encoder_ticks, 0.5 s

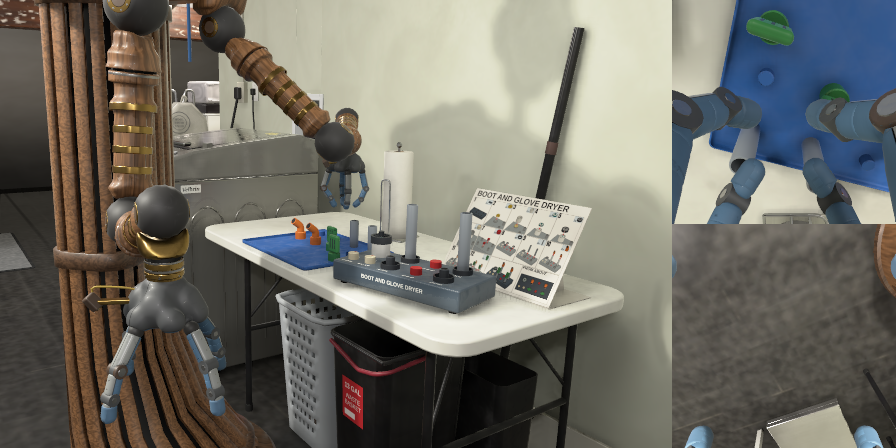R joints 5 -5 50 112 4 -109 -119, 301 -600 92, 0 0 -100, 42 91 0, 195, tips 0 -110 179, 109 0 179, 0 109 179, -109 0 179. L joints -14 49 98 114 -49 -101 -82, 380 607 194, 0 -1 -100, -95 -30 1, 54, tips 0 37 179, 37 0 179, 0 -37 179, -36 0 179. Torso joints 494. Base. Camera 720 -1440 547, -17 96 -20, 98 18 2
2107,1989,2621,3323,2099,811,693,195,0,-110,179,109,0,179,0,109,179,-109,0,179,1886,2604,3162,3349,1486,903,1116,54,0,37,179,37,0,179,0,-37,179,-36,0,179,494,0,0,2048

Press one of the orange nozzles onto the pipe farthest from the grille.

2106,1989,2621,3324,2098,810,694,195,0,-110,179,109,0,179,0,109,179,-109,0,179,2066,2526,3108,3262,1561,906,927,53,0,37,179,37,0,179,0,-37,179,-37,0,179,493,0,0,2048
